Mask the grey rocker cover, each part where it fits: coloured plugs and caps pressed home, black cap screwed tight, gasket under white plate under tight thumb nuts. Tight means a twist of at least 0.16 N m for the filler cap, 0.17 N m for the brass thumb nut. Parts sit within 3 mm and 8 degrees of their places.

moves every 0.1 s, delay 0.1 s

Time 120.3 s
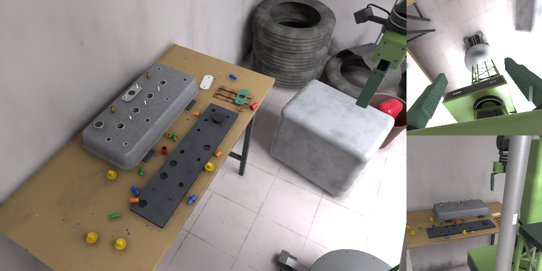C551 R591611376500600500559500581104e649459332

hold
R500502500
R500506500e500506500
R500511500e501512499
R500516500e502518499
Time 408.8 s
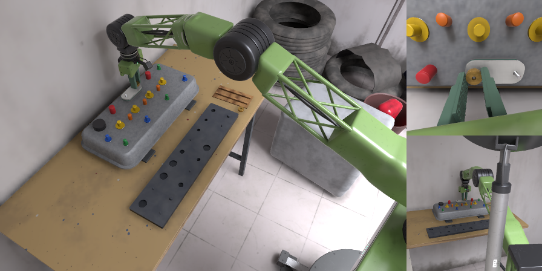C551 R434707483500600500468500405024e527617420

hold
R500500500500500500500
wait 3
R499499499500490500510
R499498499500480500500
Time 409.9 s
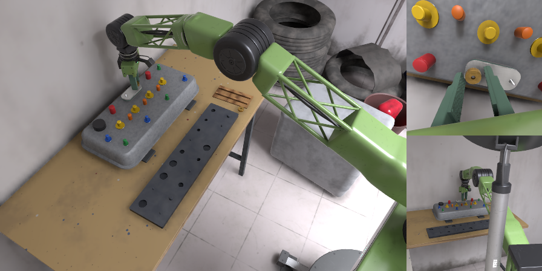C551 R434707483501600500515500401034e527617420

R500500499500459500500
R501500499500459500500
R501500500500459500500
R500499500500459500500
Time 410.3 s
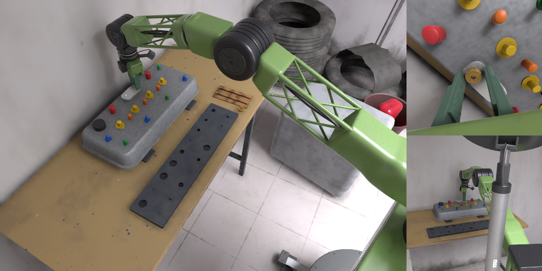C551 R434707483501600500569500427034e527616419

R500500500500458500500
R501500500500458500500
R501500500500459500500
R501500500500459500500
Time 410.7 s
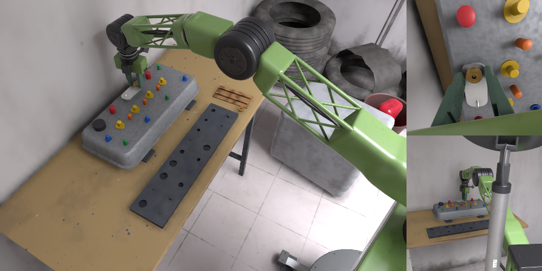C551 R434707483500600501598500481034e527615419

R501500500500459500500
R501500500500459500500
R500500500500459500500
R500500500500459500500
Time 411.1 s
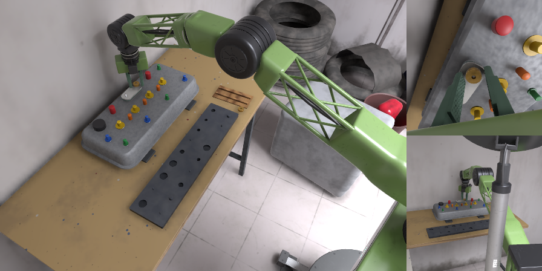C551 R435706483500600501592500540034e527615419

R500500501500459500500
R501499501500459500500
R500500500500459500500
R500500500500459500500
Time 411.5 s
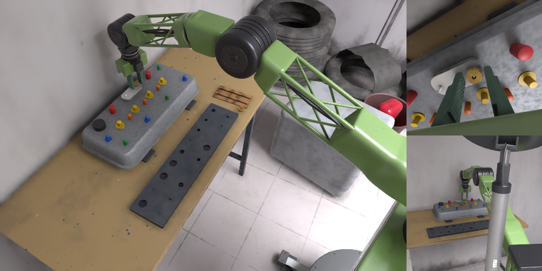C551 R435706483499600500552500585034e528614420

R500500501500458500500
R500500501500458500500
R500500500500459501500
R500500500500459500500
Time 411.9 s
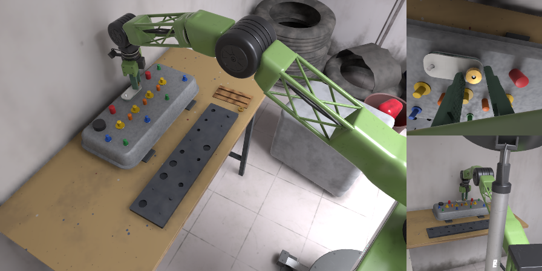C551 R435706483499600500493500600034e528615420

R500500501501459500500
R499500501501459500500
R500500500500459500500
R500500500500459500500
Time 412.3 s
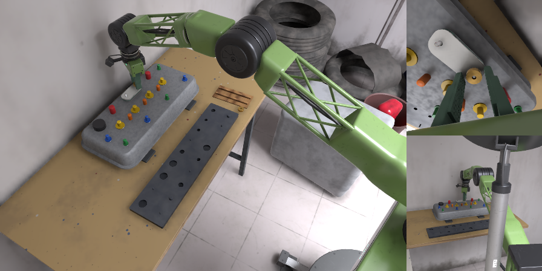C551 R435706483499600500437499578034e528615420

R500500500500459500500
R499499500500459500500
R499500501500459500500
R499500501500460500480
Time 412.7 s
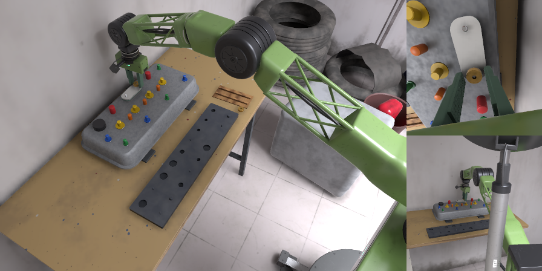C551 R434706483499600499404500528034e527616420

R500499500501466500500
R500500500501475500500
R500500500500486500500
R500500500499497500500
